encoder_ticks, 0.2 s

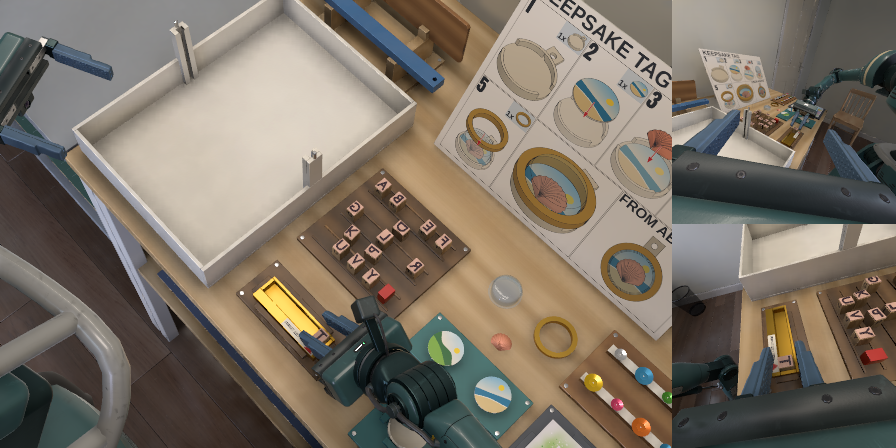R joints 14 78 -45 130 -105 24 -19, 366 -184 52, 42 66 -62, 85 -53 0, 30. L joints 41 38 -23 83 -50 83 -69, 491 149 244, -9 -99 -7, -100 9 -1, 110. Torso joints 385. Base. Camera 10 -278 1092, 44 10 -89, 26 -97 2
2203,2941,1535,3528,859,2322,1837,30,2519,2478,1786,2993,1475,2989,1262,110,385,0,0,2048

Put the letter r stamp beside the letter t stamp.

2228,2949,1547,3509,943,2340,1778,30,2520,2477,1786,2993,1475,2989,1262,110,385,0,0,2048
